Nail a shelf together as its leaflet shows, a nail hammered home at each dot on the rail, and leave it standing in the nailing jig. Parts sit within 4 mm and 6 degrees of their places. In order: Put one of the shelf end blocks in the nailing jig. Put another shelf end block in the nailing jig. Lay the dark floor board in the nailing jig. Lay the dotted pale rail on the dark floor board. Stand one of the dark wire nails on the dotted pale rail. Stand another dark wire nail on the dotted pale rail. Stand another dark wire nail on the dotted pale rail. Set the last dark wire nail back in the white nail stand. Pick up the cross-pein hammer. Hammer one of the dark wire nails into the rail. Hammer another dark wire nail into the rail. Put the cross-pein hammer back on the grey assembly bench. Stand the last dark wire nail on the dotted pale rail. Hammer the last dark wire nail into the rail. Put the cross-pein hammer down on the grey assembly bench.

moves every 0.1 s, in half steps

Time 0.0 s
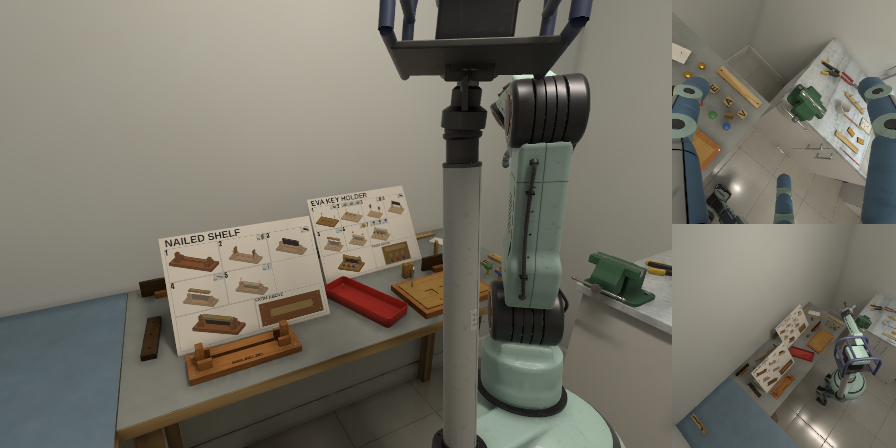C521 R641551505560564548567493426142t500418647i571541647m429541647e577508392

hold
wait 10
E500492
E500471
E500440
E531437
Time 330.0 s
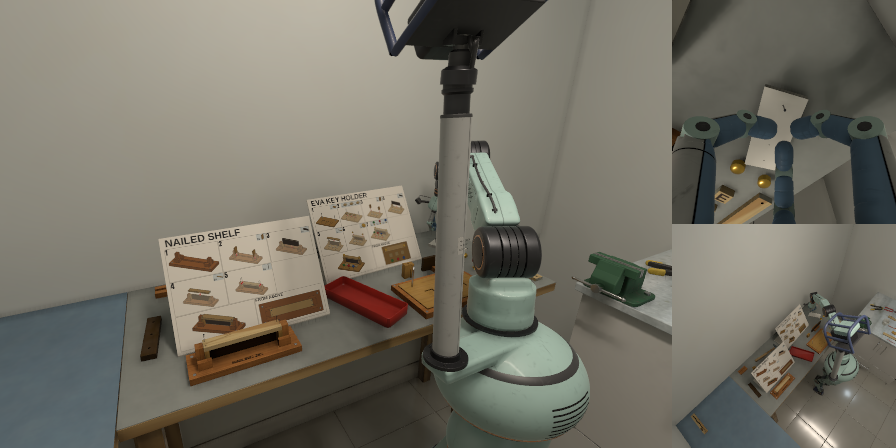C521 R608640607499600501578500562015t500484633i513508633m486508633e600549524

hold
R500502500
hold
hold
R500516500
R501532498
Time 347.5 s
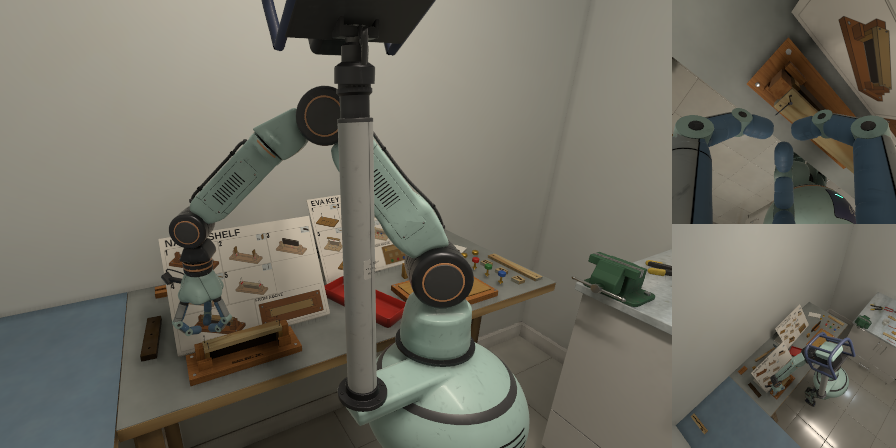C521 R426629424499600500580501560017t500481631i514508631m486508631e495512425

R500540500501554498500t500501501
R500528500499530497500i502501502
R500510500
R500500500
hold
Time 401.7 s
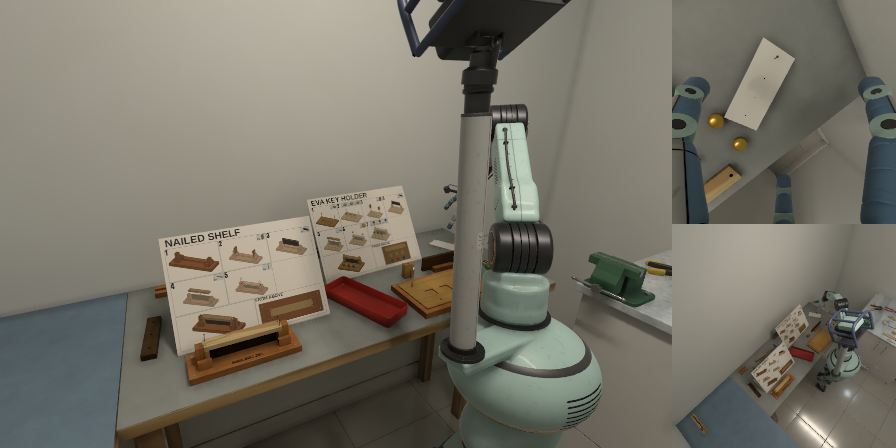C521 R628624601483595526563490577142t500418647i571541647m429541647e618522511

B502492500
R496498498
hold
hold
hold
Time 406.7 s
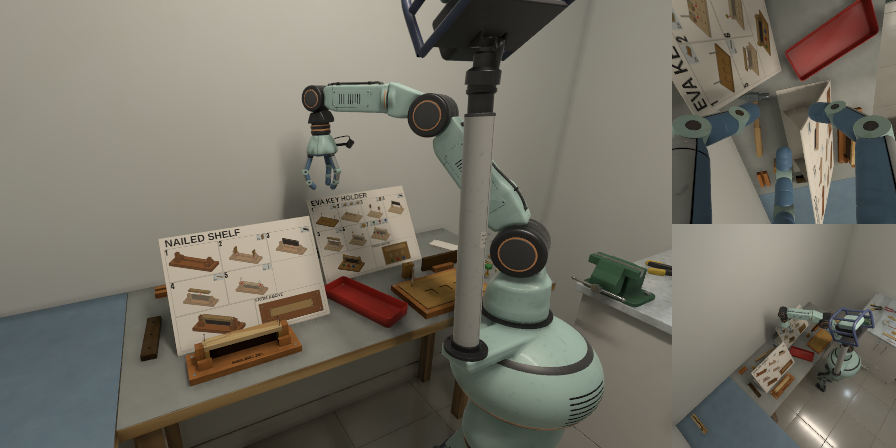C521 R489571527507600496479497402053t500465647i530518647m470517647e559515481

R416576504502442505500
R422580504502442505500
R427586508501442507500
R433590509501444507500
R437594510501448507500
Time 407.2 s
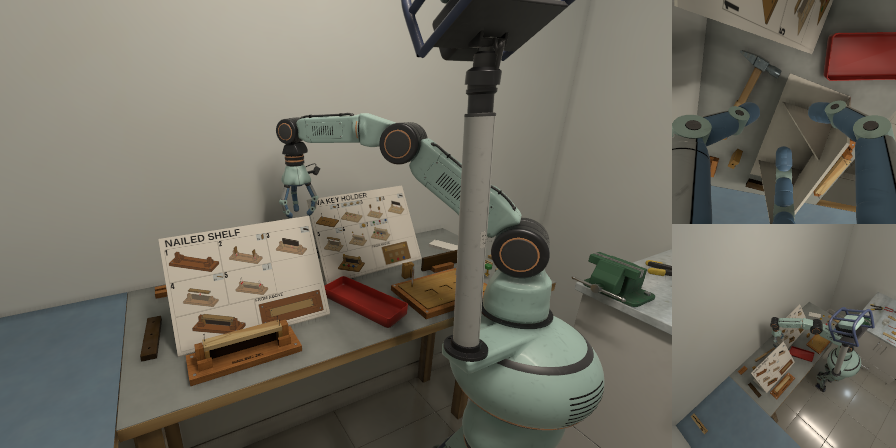C521 R469594529504600500533498406053t500465647i530518647m470517647e543532485

R442594510500454506500
R445598512500458504500
R449598513500466504500
R458598513500472504500
R471598516501476503500
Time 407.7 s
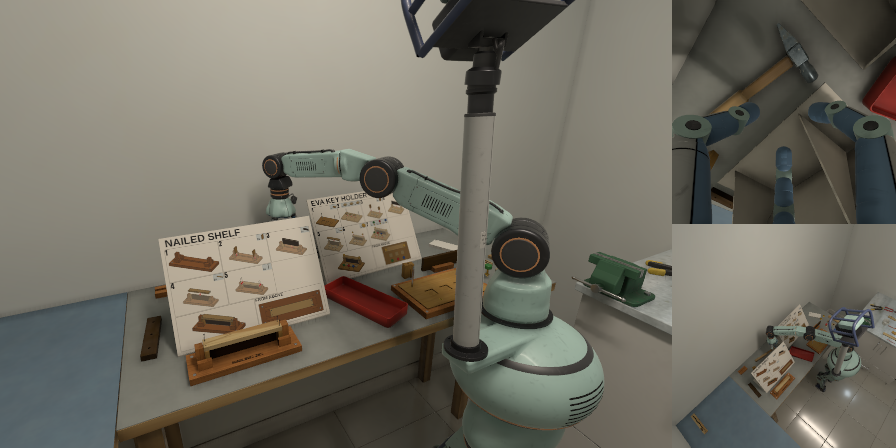C521 R455621532501600500563499422053t500465647i530518647m470517647e531555489

R494590519501484503500
R517580522499490502500
R530560521
R532544518
R522526509
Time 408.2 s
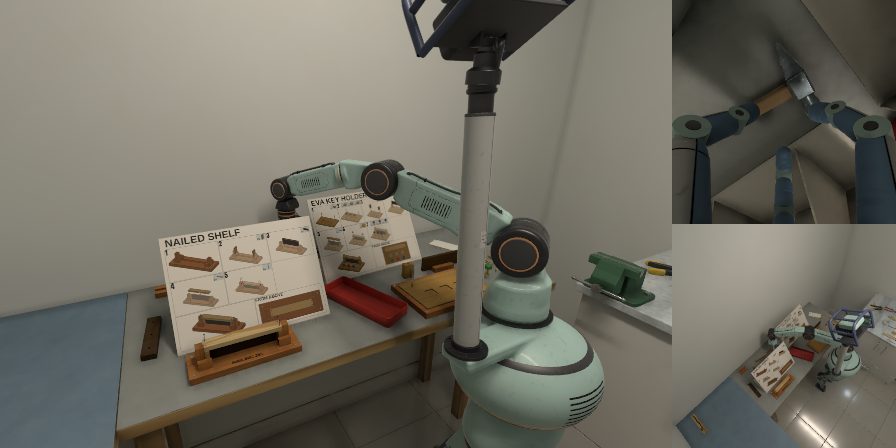C521 R460639537500600500568499427053t500465647i530518647m470517647e532558493

hold
R502500501
hold
hold
R506514507500498500500
R514528512
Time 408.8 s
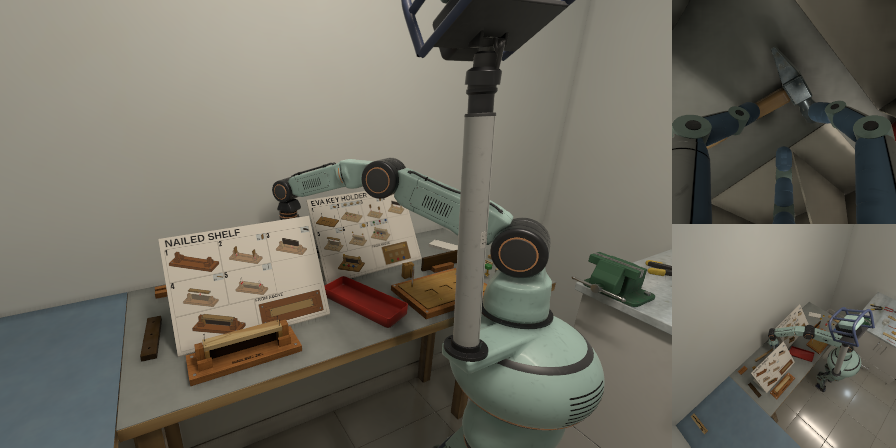C521 R461639537500600500568500427053t500465647i530518647m470517647e533557493

R517538516500498500500
R515540515
R510536508
R505532504
R502530501
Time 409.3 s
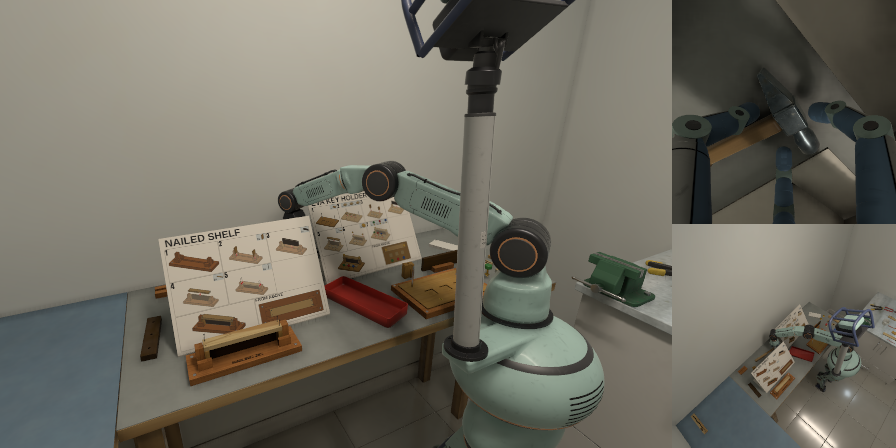C521 R465650541500600500569499428053t500465647i530518647m470517647e533560496

R500526500
R500514500
hold
R500500500
hold
Rt500505500i496497500m505497500
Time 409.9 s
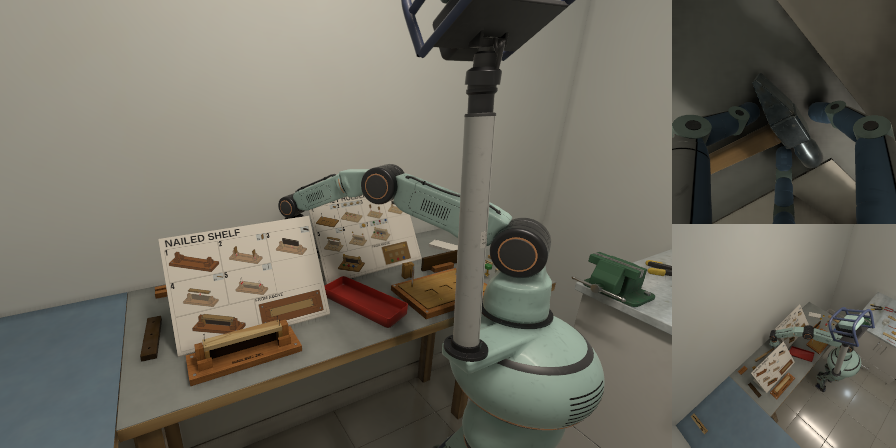C521 R465654541500600500569500428053t500465647i530517647m470517647e533562496

hold
Rt500505500i495497500m505497500
Rt500505500i495498500m505497500
Rt500505500i495498500m505497500
Rt500505500i495497500m505497500
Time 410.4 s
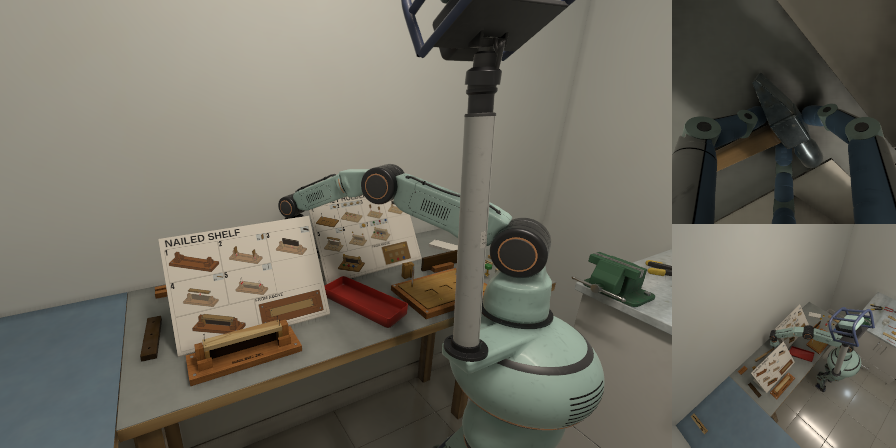C521 R465654541500600500569500428036t500474647i524514647m478513647e533562496

Rt500505500i500499500m505497500
Rt500505500m505497500
Rt500501500m505497500
Rt500507497i489494496m508495496
Rt500519490i473485485m523487485
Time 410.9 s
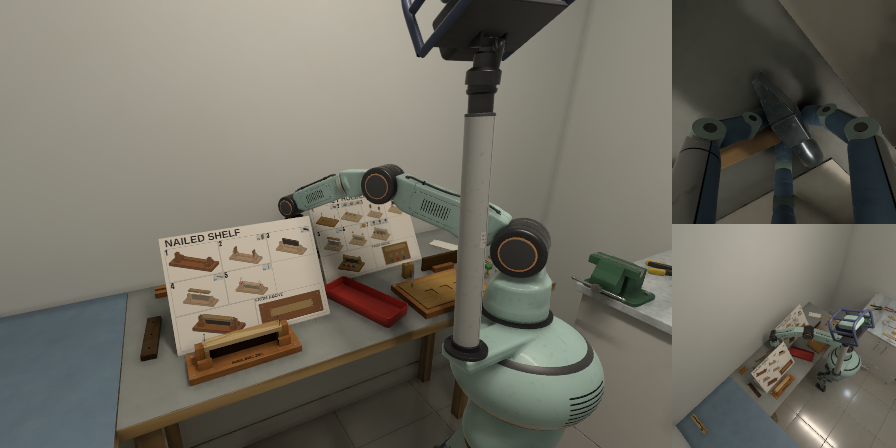C521 R465654541500600500569500428029t500479646i523513647m483508646e533562496

Rt500529482i461478472m534481472
Rt500531481i459476468m536482470
R500490500t500527484i462477472m533485475
R498478499t500521489i469480479m528489482
R494462498i468479479
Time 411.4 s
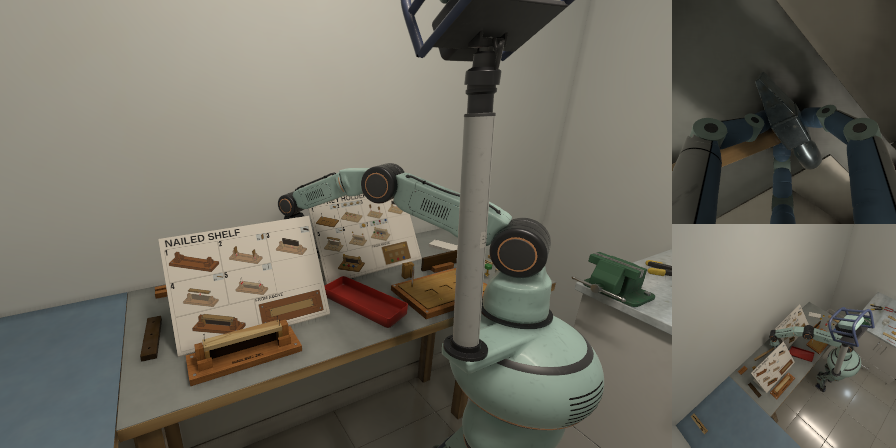C521 R465651541501600500569499428025t500481645i522514646m484507645e533561496

R492450494t500524486i465478475m532488478
R487440490t500527484i462476471m535486474
R482440486t500529482i461475468m536485471
R484452487
R487464490i461475469m536486472
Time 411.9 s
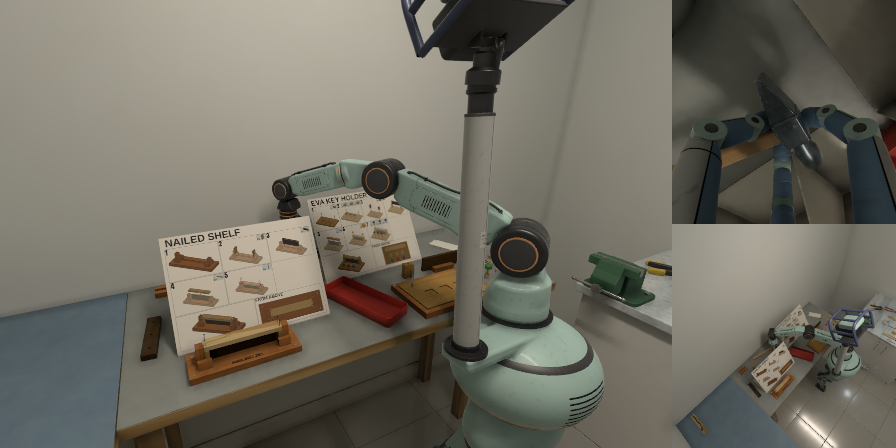C521 R461638538501600500569500428025t500481645i522513646m484507645e533557493

R493478495
hold
hold
R492474488t500528483i462475470m537487472
R484446476
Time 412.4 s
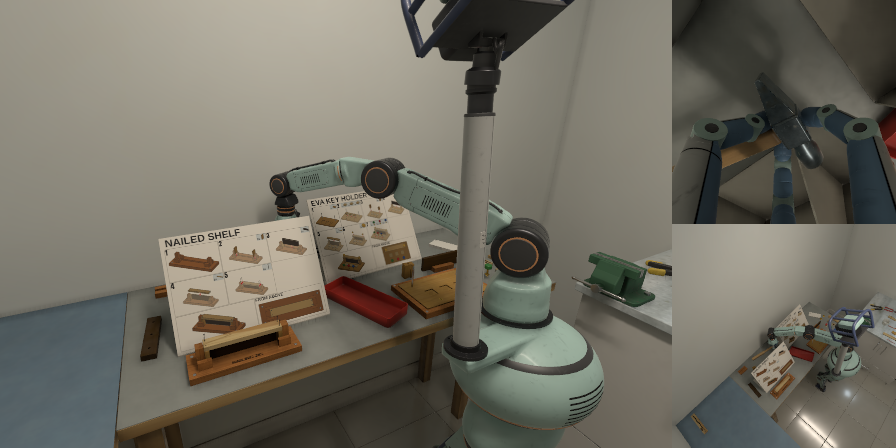C521 R459633536501600500569499428025t500482645i522513646m485507645e532557492

R484422471
R489410476499498502500
R500398489
R514400504500500500500
R523400512
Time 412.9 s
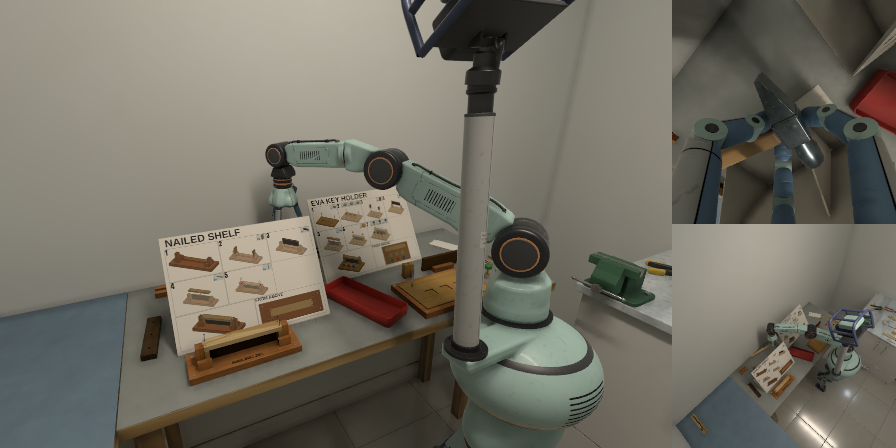C521 R459608533500600500569500428025t500482645i523513646m485508645e534549489

R530404511
R538402503
R541406491i461475469m537488472
R542410472
R539418458
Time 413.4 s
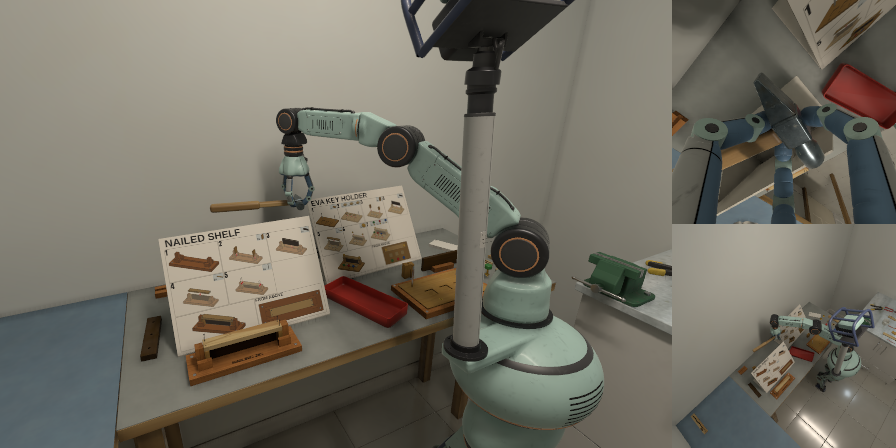C521 R469583530500600500569500428025t500482645i523513646m485508645e542534486

R531434457
R524454464
R510476480t501527484m536488473
hold
R500498500
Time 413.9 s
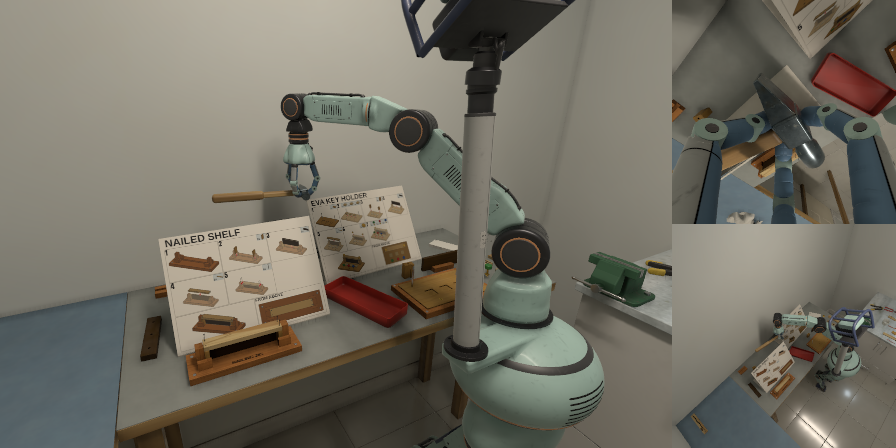C521 R473575524500600500569500428025t500482645i523513646m485508645e548524481

hold
hold
hold
Rt501526484m536489474 B494504500
B483510500
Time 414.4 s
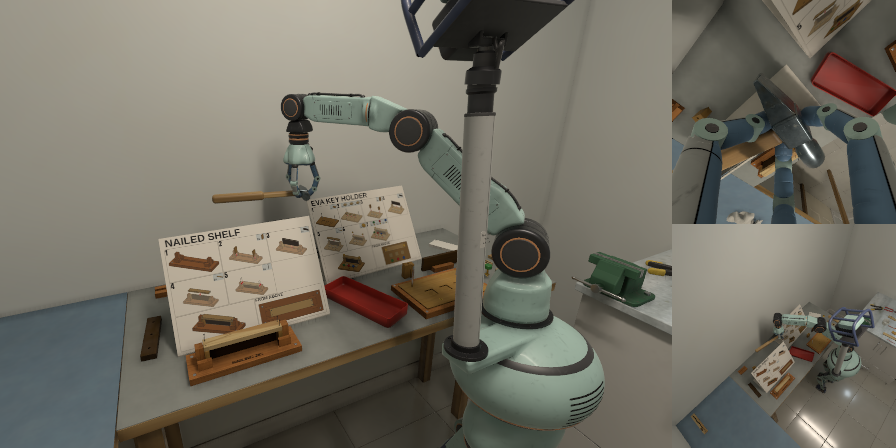C521 R473575523500600500569500428025t500482645i523513646m485508645e548524480

B472516500
B462522500
B454527500
B449529499
B446530499
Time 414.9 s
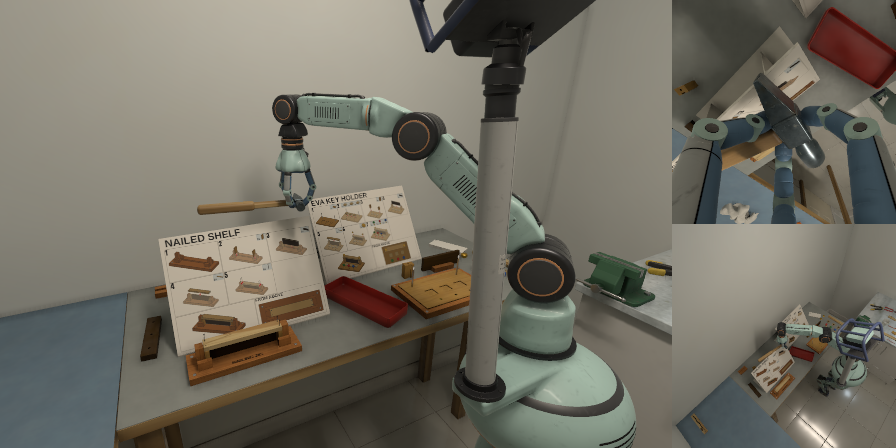C521 R471575495500600500569500428025t500482645i523513646m485508645e546524456

Rt501526484i461475468m536490474 B446531500
B450529500
B457524500
Rt501525485i460475468 B465520500
B475514500
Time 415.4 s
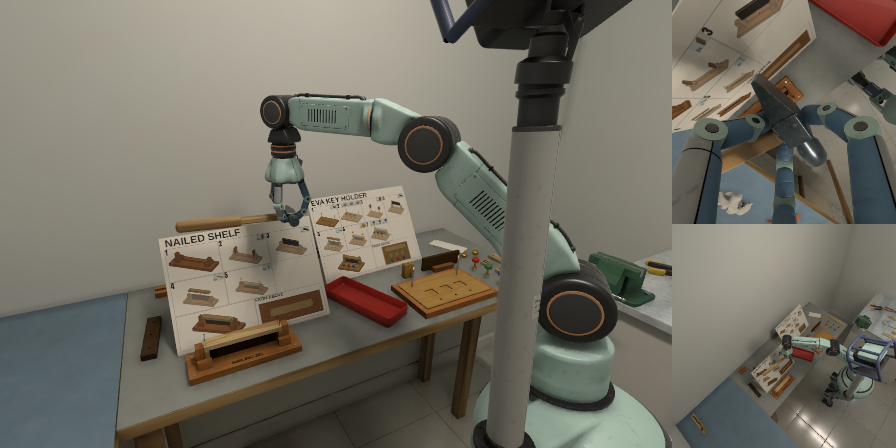C521 R469575467500600500569500428025t500482645i524512646m486509645e544524426

B487508500
hold
Rt501525485i459476468m535490475
hold
Rt501525485
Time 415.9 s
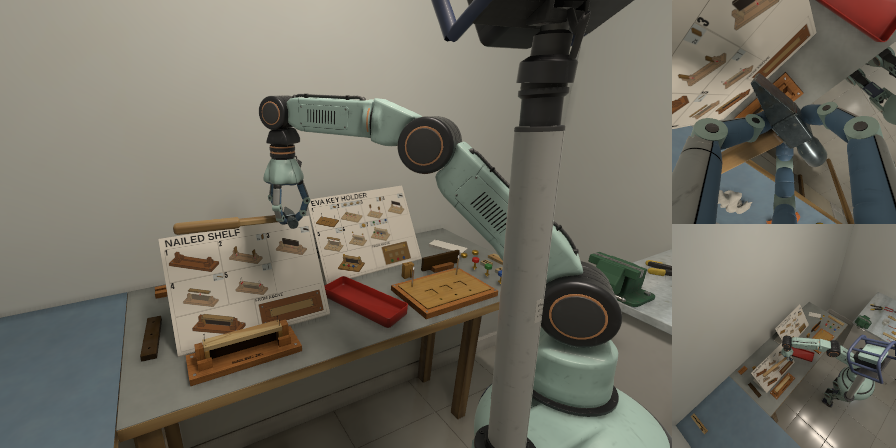C521 R469575466500600500569500428025t500482645i524512646m486509645e544524423

Rt501525485
Rt501525486m534490476
Rt501525486
Rt502525486i458477468
Rt502525485i458477467
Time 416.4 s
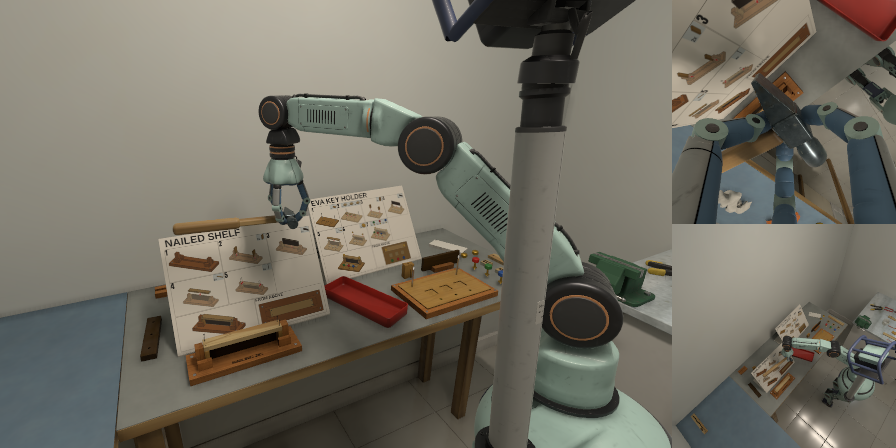C521 R469575465500600500569500428025t500482645i524513646m486509645e544524423

Rt502524485
R494502493507498503500t502524486
R479514478521492507500t502524486
R463528459537486511500t502524486
R451538447550482515500t502524486m534491476
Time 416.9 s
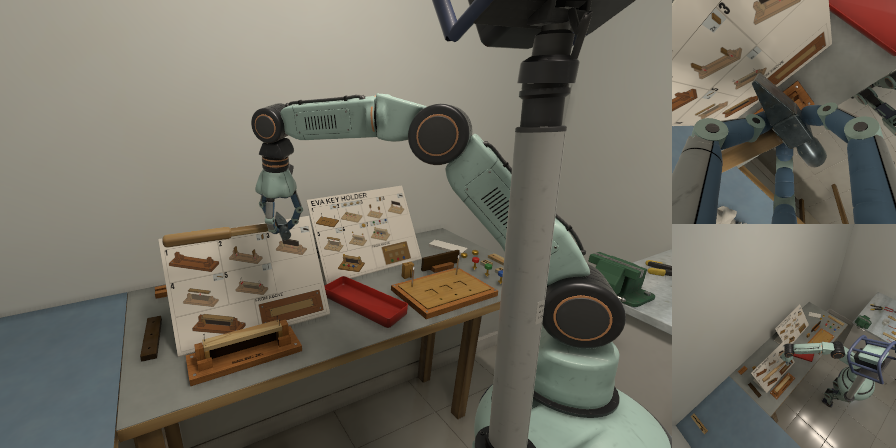C521 R463580460494598520574518435025t500482645i524513646m486509645e546519416

R448542443557480519500t502524486
R447544441558478522500t502524486
R445546440556476526500t502524486
R442546441554478527500t502523487
R444546442553478529500t502523487i458477467m533490477
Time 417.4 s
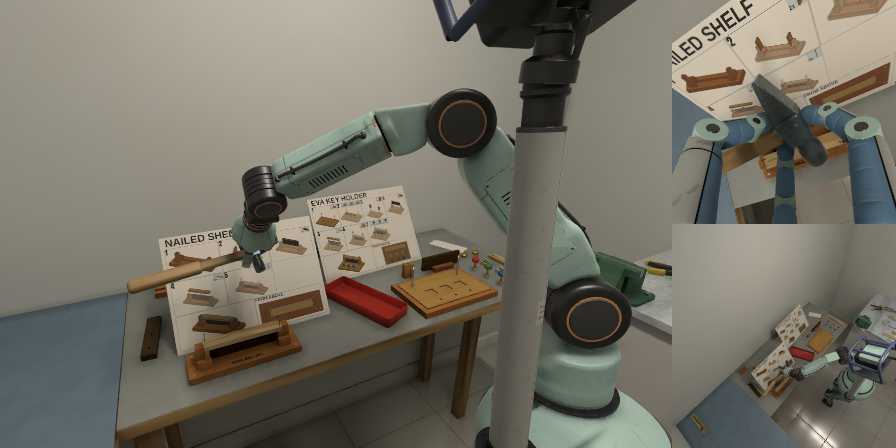C521 R447592446468571563575560471025t500483645i524513646m486510645e547513400

R444550442552476531500t502523487
R444552442549476533500t502523487
R443552444550476536500t502522487
R443550446549478538500t502522487
R441554445548476542500t502522487
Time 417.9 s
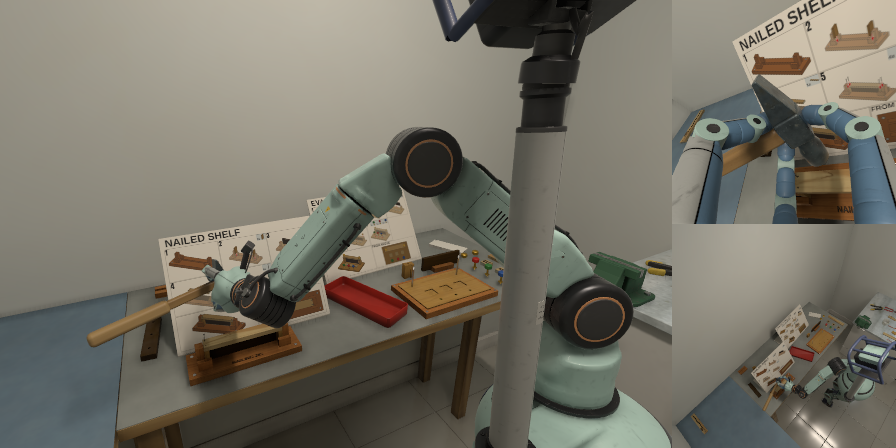C521 R430604432438522575553583520025t500483645i524513646m487510645e532526391

R449554451538478538500t502522487i457477466
R469554470522486524500t502522487
R488542486511494511500t503521487
R497520497505498504500t503521487
Rt503521488i456478466
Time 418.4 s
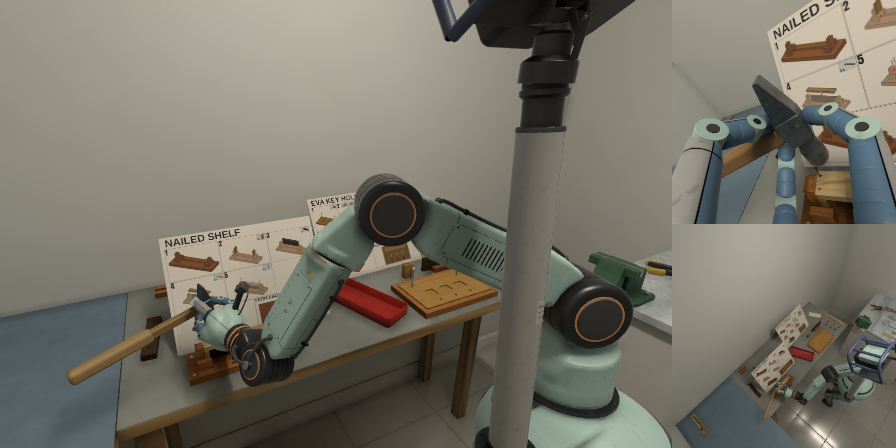C521 R424614426430500571537585537025t500483644i524514646m487511645e520544388

R502498501t503521488
Rt503521488
R494464510498504506500t503520488
R474394530494512515500t503520488
R471372538493514517500t503520489
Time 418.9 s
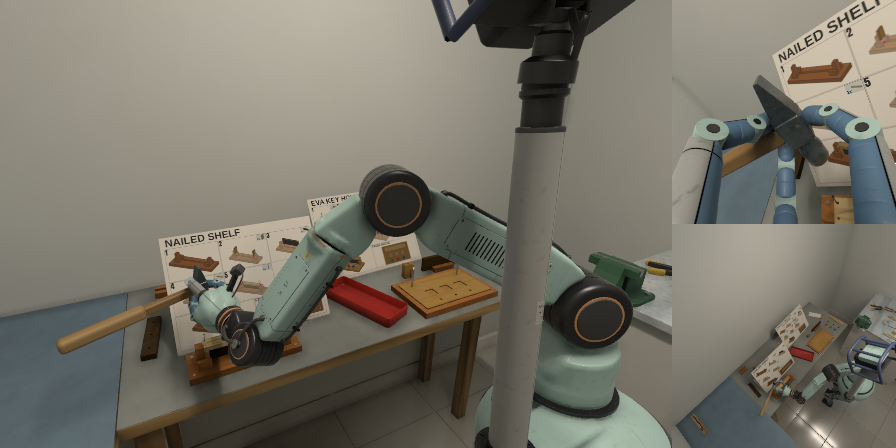C521 R421599430434497575533588533025t500484644i524514646m486511645e522540389

R486424522495508511500t503520489
R502544496496498500500t503520489
R512684470486486492500t503520489
R513664473t503520489
R496444509505504504500t503520489
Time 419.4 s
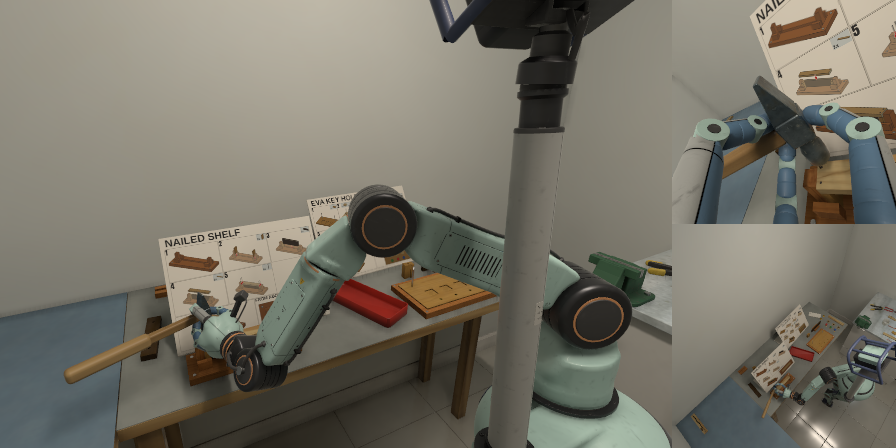C521 R421619428431503572534590528025t500484644i524515646m487512645e518549388

R486304529513514510500t503519489
R498364521t503519489
R504528495498498499500t503519489i456477465
R508686471488486493500t503519489
R509662473488488493500t503519489
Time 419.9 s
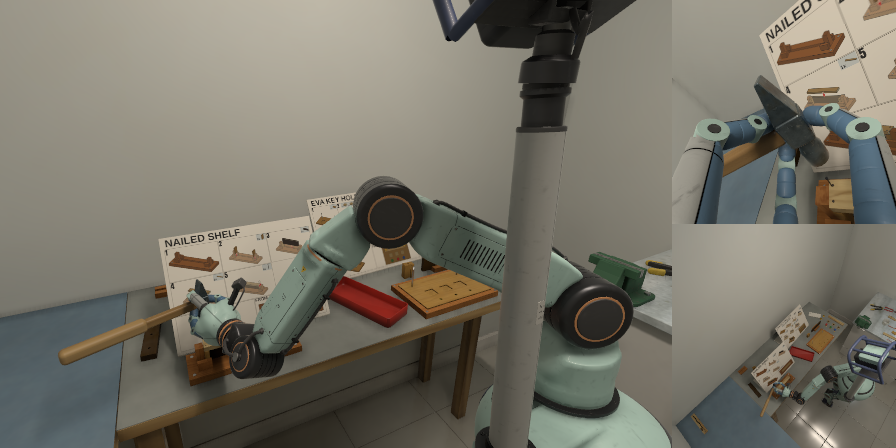C521 R421620428431504572534590528025t500485644i525515646m487512645e519545389

R498440510505504504500t503519489
R494330519510510508500t503518490i455478465
R512450488496498498500t503518490m533487477
R517568464490490494500t503518490
R506562474t503518490
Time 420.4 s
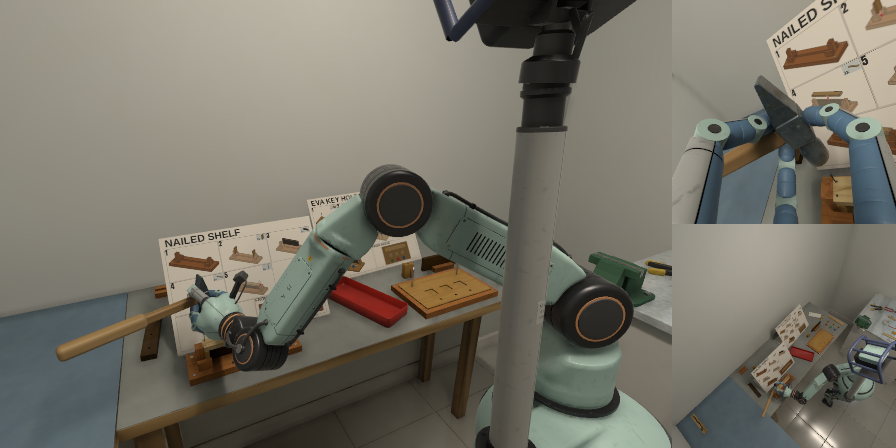C521 R422610426430504572533590528025t500484644i524515646m487512645e522540388

R500512494498498499500t503518490
Rt503518490
Rt503518490
Rt503518490
R497494501500502500500t503518490m533487476
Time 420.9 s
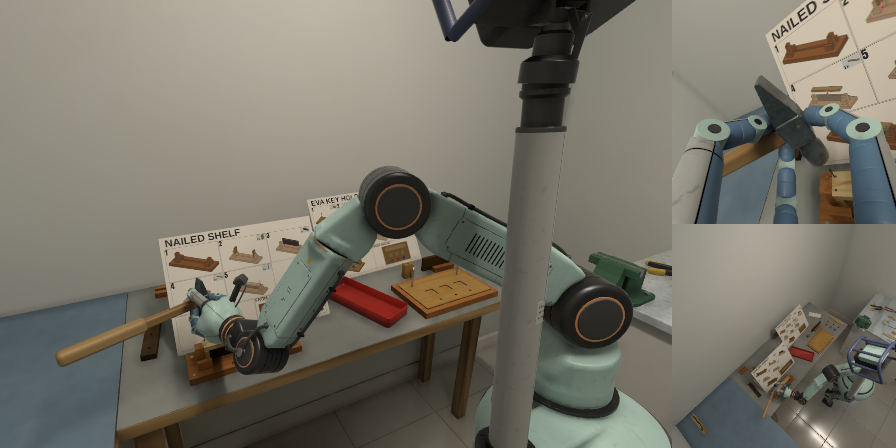C521 R422610426430504571534590527025t500484644i524515646m487512645e521541388

R490446520507508503500t503518490
R481396540514514508500t503518490
R486414533510510506500t503518490
R497482512t503518490i455478464
R510614482493492495500t503518490m534488476
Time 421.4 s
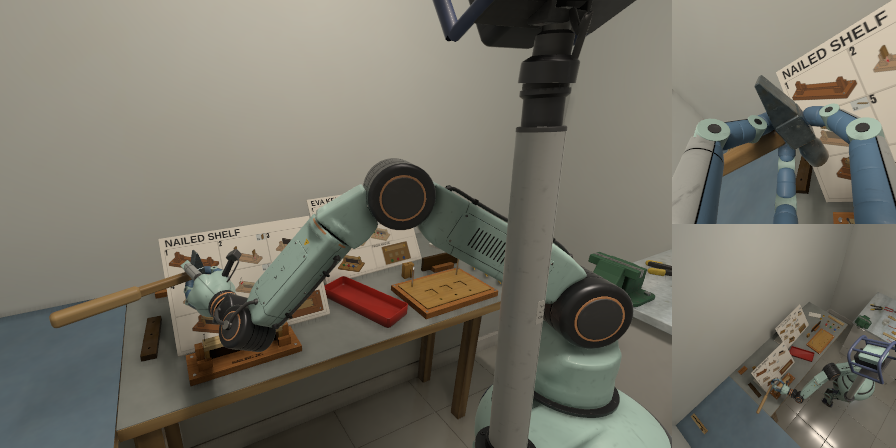C521 R420599431435498576533589531025t500484644i524515646m486511645e523538389

R517714466484484491500t503518490
R505570489494494498500t503518490
R487338525512512507500t503518490
R492318529511514509500t503518490
R501442509501504503500t503518490
